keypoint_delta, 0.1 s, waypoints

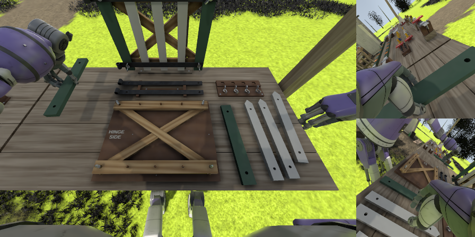R 430 341 173, 0 100 0, -100 0 3, 20, tips 15 29 125, 24 64 126, 6 64 126, -10 40 66. L -509 393 420, 0 100 0, 100 0 4, 45, tips 15 -16 125, 21 -76 125, 4 -76 125, -12 -76 122. Base. Head 0 60. Camera 1333, 0 87 50, 100 0 0

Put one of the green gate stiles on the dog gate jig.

R499500500496499500505499499t500500500i500501500m500500500r500500500 L500500500485501498513500500t500479496i499511498m500507498r499504499 B491466500 E500499
